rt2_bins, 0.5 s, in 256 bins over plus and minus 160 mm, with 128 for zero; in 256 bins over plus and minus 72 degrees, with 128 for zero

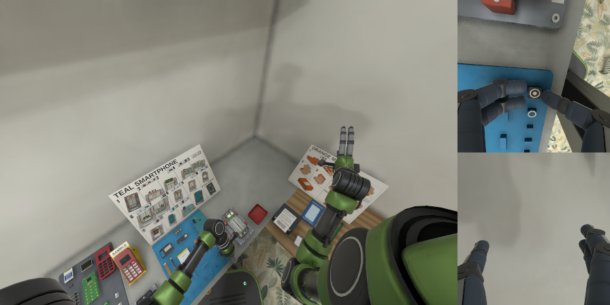R 501 -539 1274, 87 -46 19, -3 34 94, 126, tips 0 -75 146, 12 74 147, -12 74 147. L 264 -26 762, -6 -4 -100, -81 -58 7, 18, tips 0 18 130, 12 -17 131, -12 -17 130. Base. Camera 111 -12 1707, 67 -9 -73, -13 -99 0

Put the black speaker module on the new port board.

0 128 128 128 128 128 128 0 128 128 128 128 128 128 128 128 128 128 128 128 128 128 128 240 128 125 128 128 134 128 128 134 128 128 128 128
